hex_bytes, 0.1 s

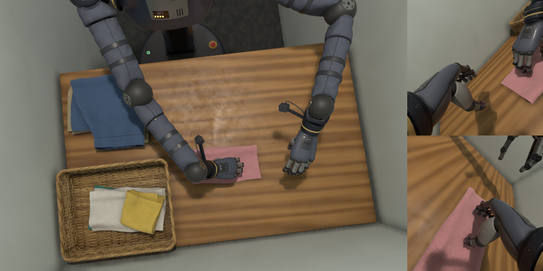R 84 1135 1, 2 100 0, 100 -2 9, 69, tips 15 5 124, 21 89 125, 4 89 125, -13 90 121, -27 90 109. L 291 1011 18, -8 95 -30, 25 31 92, 69, tips 15 -5 124, 21 -89 125, 4 -89 125, -13 -89 122, -28 -91 109. Base. Camera 1169, 0 100 10, 100 0 0

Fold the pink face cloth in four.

8037F283881E80380146480080080080080080080080080080080080080080080080080080080080080046A800800800800800800800800800800800800800800800800800800
